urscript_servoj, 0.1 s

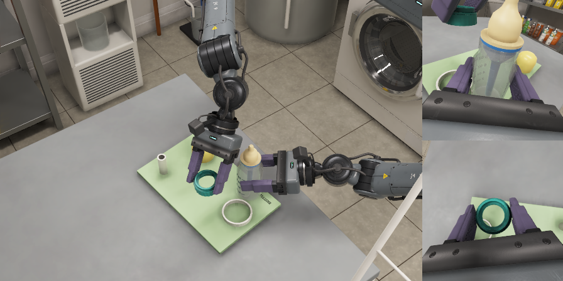R joints 70 18 -82 80 -49 -34 -72, 639 19 940, 54 29 -79, 42 -91 -4, 58. L joints 54 36 -115 96 44 -16 -122, 521 18 882, 75 -64 -17, -65 -76 0, 62. Torso joints 686. Camera 1011 632 1891, -36 -56 -75, -83 56 -3
servoj([1.2266, 0.3212, -1.4291, 1.3929, -0.8620, -0.5931, -1.2560]) # right
rq_move(98) # right
servoj([0.9474, 0.6282, -2.0127, 1.6795, 0.7663, -0.2752, -2.1215]) # left
rq_move(87) # left
set_torso([0.686])

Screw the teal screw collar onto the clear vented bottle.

servoj([1.2487, 0.3797, -1.3960, 1.5826, -0.9507, -0.6629, -1.1605]) # right
rq_move(124) # right
rq_move(114) # left
